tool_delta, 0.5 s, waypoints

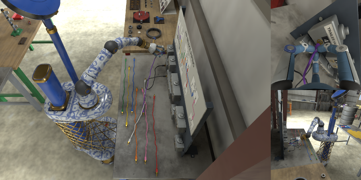R 210 1094 1197, 87 48 -6, 19 -45 -87, 9, tips 0 -12 133, 11 6 133, -12 6 133. Base. Camera 1305, -2 81 59, 100 3 0

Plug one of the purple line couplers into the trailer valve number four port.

R507505516500500500491t500509494i489493493m512494492 B500500500
